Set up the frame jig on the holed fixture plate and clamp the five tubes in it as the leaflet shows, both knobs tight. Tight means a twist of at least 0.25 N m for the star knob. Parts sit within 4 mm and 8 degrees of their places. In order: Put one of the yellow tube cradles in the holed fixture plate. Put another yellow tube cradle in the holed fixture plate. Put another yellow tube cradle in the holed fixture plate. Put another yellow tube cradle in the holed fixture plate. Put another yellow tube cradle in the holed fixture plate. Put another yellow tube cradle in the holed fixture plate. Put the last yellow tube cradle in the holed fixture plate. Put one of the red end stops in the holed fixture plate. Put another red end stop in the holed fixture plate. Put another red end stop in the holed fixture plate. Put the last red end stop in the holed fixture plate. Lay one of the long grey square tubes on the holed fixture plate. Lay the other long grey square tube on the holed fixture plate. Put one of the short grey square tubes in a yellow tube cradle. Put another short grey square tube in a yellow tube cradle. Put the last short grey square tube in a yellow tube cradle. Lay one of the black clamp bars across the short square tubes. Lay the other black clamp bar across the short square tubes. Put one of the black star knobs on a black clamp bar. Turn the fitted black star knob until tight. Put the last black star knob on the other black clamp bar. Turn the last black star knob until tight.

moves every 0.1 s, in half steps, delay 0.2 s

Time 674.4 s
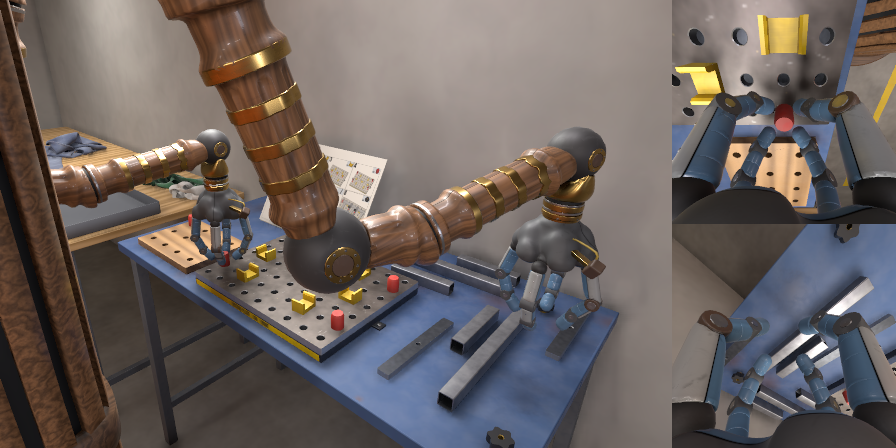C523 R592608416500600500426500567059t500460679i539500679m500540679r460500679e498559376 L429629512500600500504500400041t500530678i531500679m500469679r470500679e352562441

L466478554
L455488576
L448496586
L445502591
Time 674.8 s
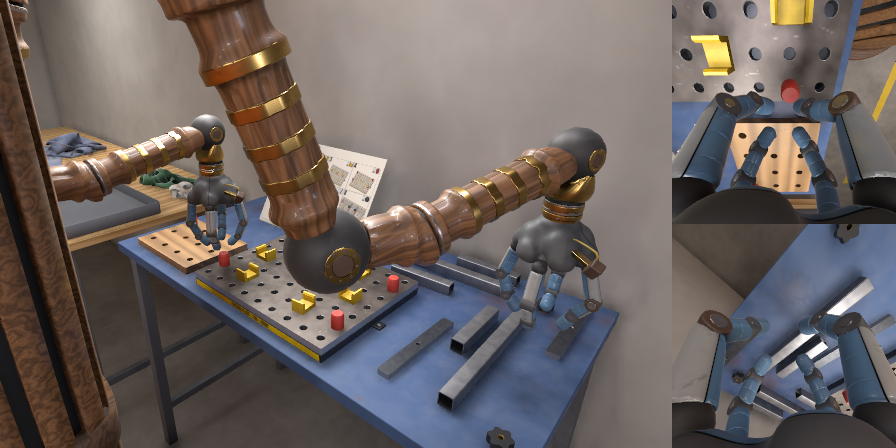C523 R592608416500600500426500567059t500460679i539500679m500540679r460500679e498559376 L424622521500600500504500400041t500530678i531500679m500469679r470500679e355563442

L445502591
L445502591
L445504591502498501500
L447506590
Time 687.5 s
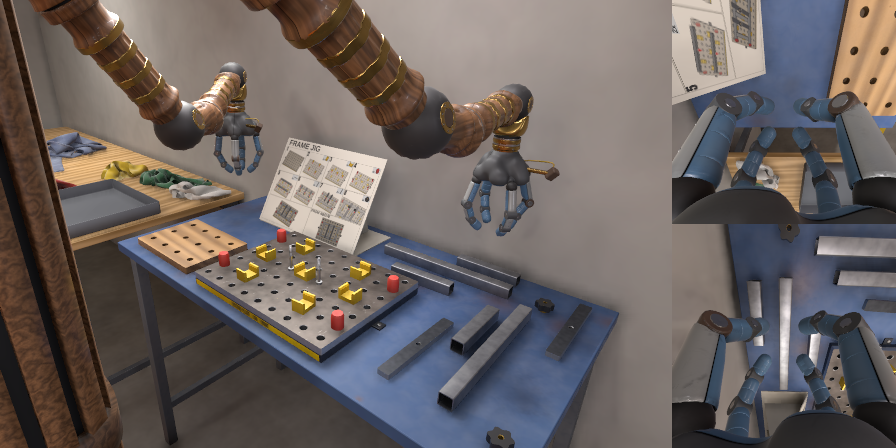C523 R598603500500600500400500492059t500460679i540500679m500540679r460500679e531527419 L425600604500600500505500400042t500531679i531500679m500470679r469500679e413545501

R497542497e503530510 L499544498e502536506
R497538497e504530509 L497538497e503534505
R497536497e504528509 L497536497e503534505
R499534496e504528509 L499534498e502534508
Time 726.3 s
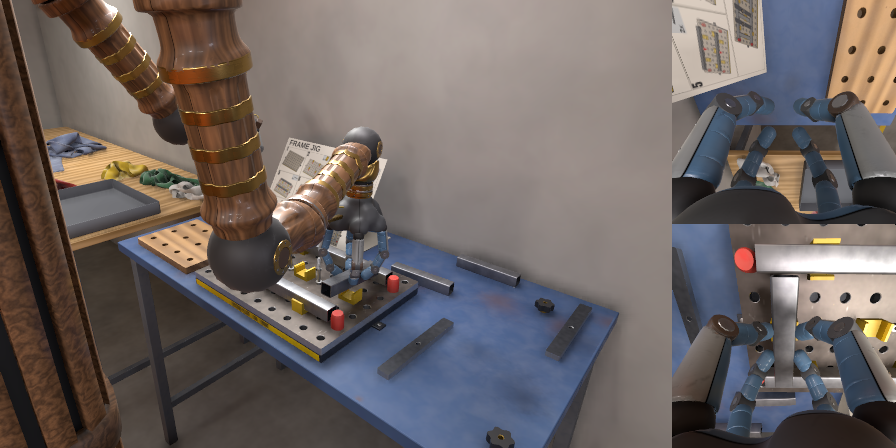C523 R512621472495600494495506600040t500469678i530501677m502529678r471498678e472563381 L425595604500600500505500400042t500531679i531500679m500470679r469500679e413542502

R497508495509500494500
R497510495507500494500
R497514495
R497518497
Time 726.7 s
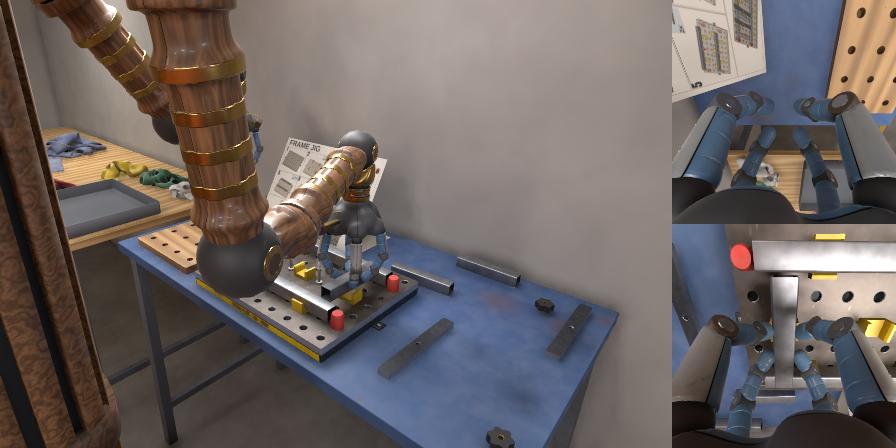C523 R511622472499600498495502600040t500469678i530501677m502529678r471498678e470563379 L424595604500600500505500400042t500531679i531500679m500470679r469500679e413542502

R499516496502500499500
R499514496
hold
hold
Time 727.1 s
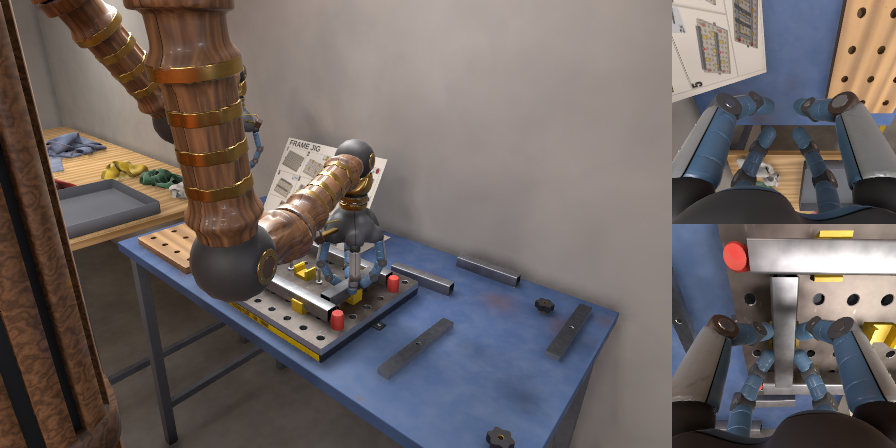C523 R511627472500600500495500600040t500469678i530501677m502529678r471498678e468563377 L425595604500600500505500400042t500531679i531500679m500470679r469500679e413542502

R501500498
hold
Rt501507497i492496497m493491496r509507496
Rt500502499i497498499m497497499r503503499
Rt500499500i501500500m500501500r499500500
Rt500498500m500501500r499500500
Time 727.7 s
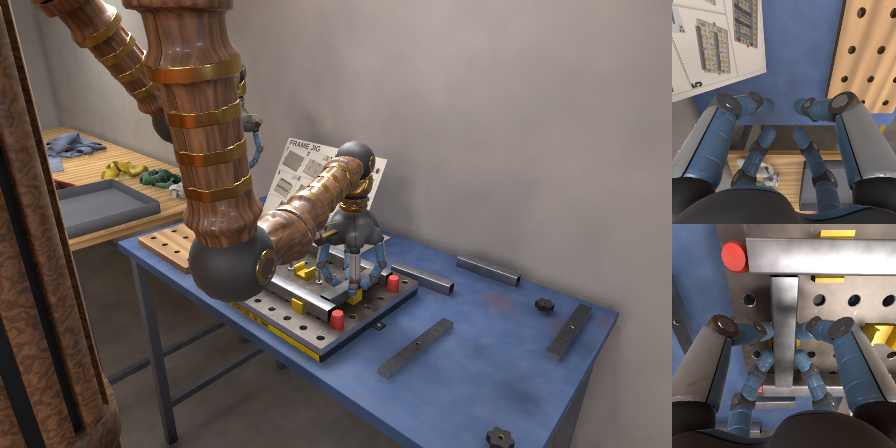C523 R511627472500600500495500600040t500469678i530502677m502529678r471498678e468563377 L425595604500600500505500400042t500531679i531500679m500470679r469500679e413542502

Rt500498500i502499500m499502500r498501500
Rt500498500i503499501m499502500r498501500
Rt500495500i507499501m499507500r493501500
Rt500493500i510498501m498509500r492502500
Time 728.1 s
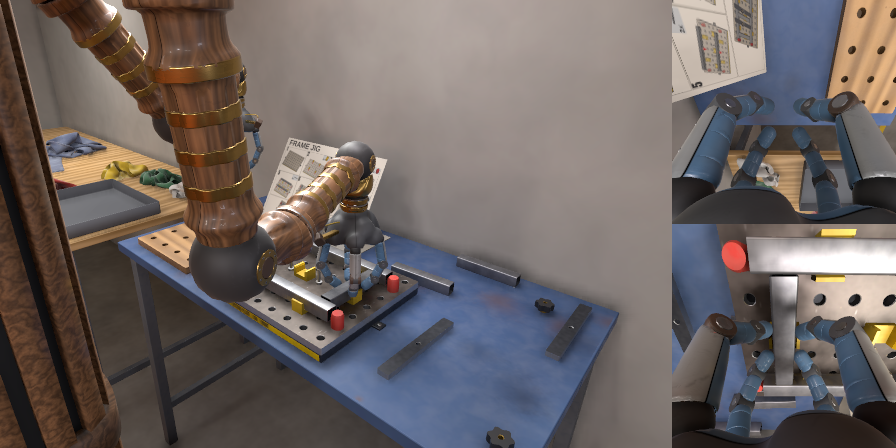C523 R511627472500600500495500600046t500466678i532502677m502532679r468498678e468563377 L425595604500600500505500400042t500531679i531500679m500470679r469500679e413542502

Rt500496500i508498501m498507500
Ri503499501m499503500
hold
hold
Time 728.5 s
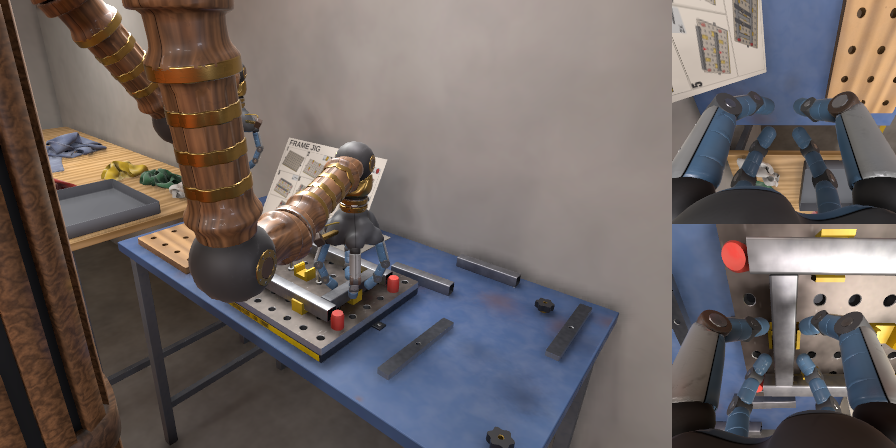C523 R511627472500600500495500600060t500460678i540500678m501540679r461500678e468563377 L425595604500600500505500400042t500531679i531500679m500470679r469500679e413542502

R499494498
R499482498
R504470499500498500500t500502500i498500500m499498500r502500500
R520464505501490498500i496500499m499496499r504500499
R538464513503478497500i498500500m500499500r501500500
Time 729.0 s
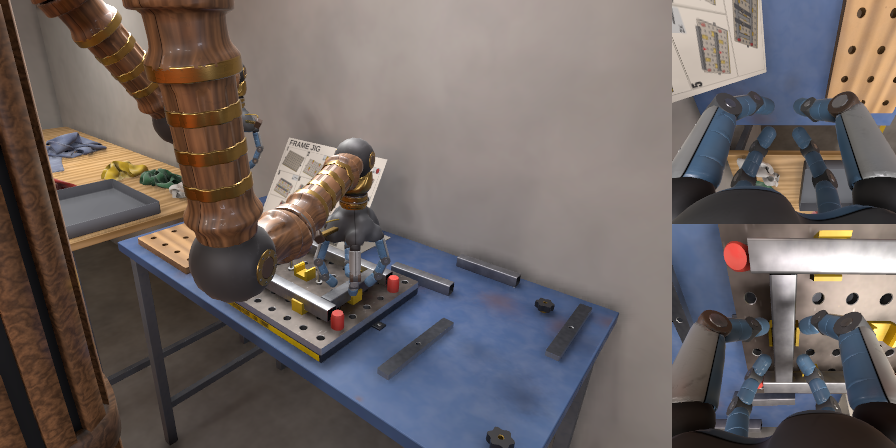C523 R511625472500600500494500600060t500460678i540500679m500540679r460500679e468563377 L425595604500600500505500400042t500531679i531500679m500470679r469500679e413542502

R555470521503470497500t500502499i496500499m500496499r503500499
R569478528503466495500t500506498i491500497m500492497r508500497
R576482530504464493500t500501500i498500500m500499500r501500500
R573484529504464493500t500498501i503500501m500503501r497500501
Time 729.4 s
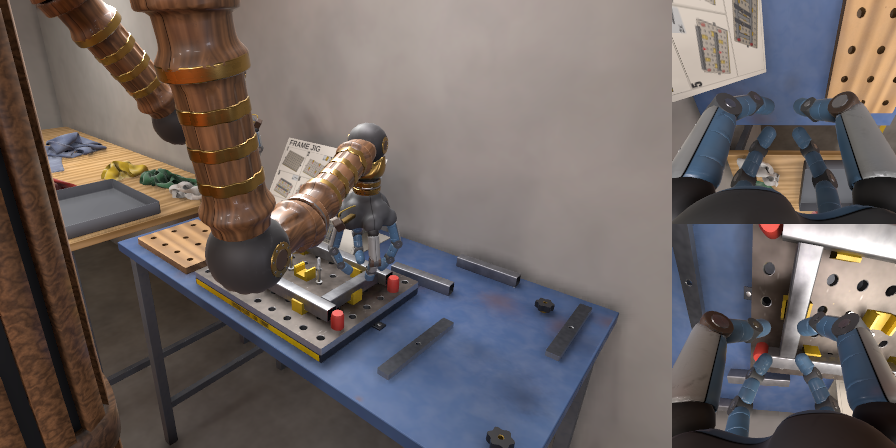C523 R521618476502600502476498597053t500463678i536500678m500536678r463500678e472563381 L424595604500600500505500400042t500531679i531500679m500470679r469500679e413542502

R572486529504464493500m500505502r495500502
R573486529504466493500t500498501
R573488529504466493500
R574490530504464493500
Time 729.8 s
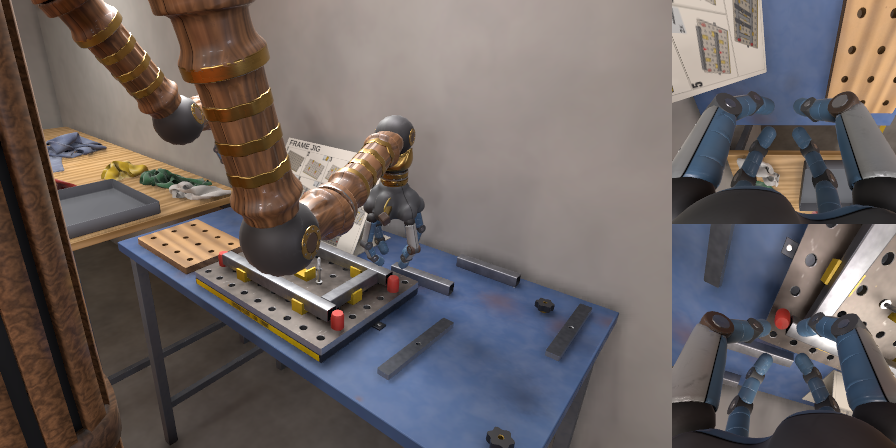C523 R538615484506600506450498587054t500463678i537500678m500537678r463500678e482560388 L425595604500600500505500400042t500531679i531500679m500470679r469500679e413542502

R573488529502464491500
R573488529502466491500
R573488529504466491500
R575488528503466489500e558474524
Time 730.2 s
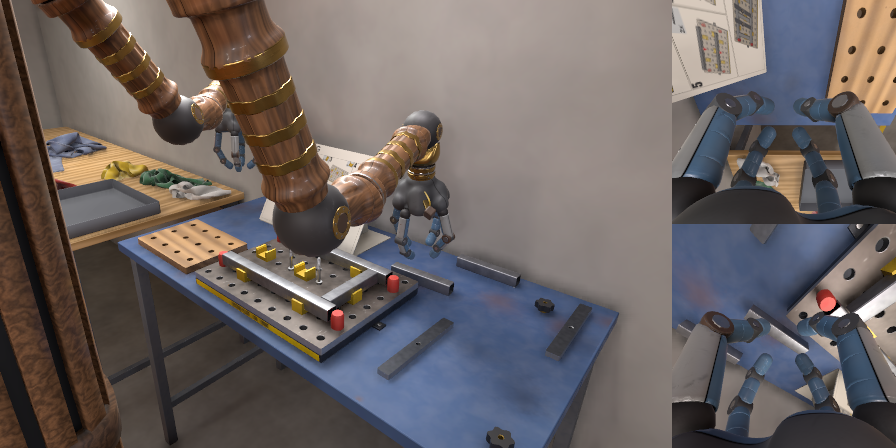C523 R555612491509599509428500569055t500462679i537500679m500537678r462500678e492556395 L425595604500600500505500400042t500531679i531500679m500470679r469500679e413542501

R573488529503466489500
R573488529501466489500
R574488530501466489500
R572488531501466489500
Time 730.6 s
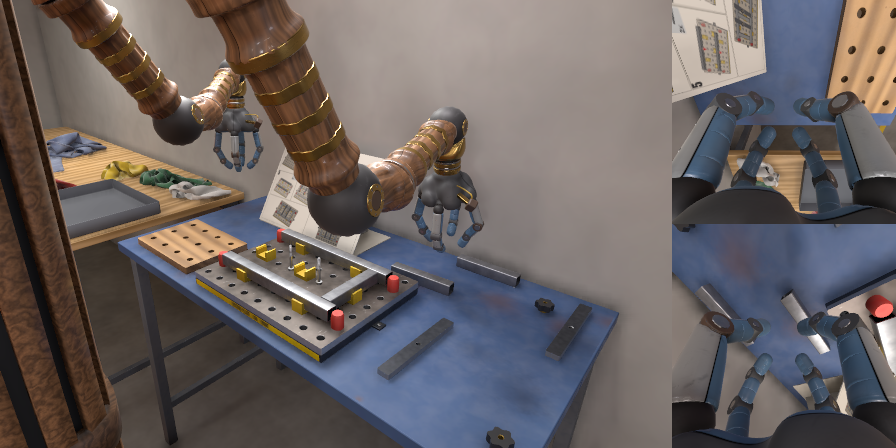C523 R572611498513598513412505547055t500462679i537500679m500537679r462500678e504551401 L425595604500600500505500400042t500531679i531500679m500470679r469500679e413542501

R572488529501464489500
R572486529501464487500
R573486529501468487500
R567488528501470489500
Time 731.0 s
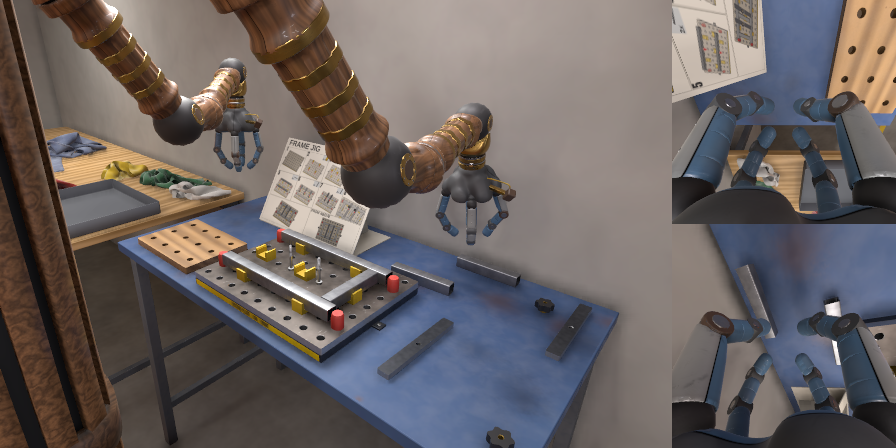C523 R589608506516597517403512521055t500462679i537500679m500537679r462500678e516542407 L425595604500600500505500400042t500531679i531500679m500470679r469500679e413542501

R553490521501474489500
R535492514502482491500
R516494504
hold
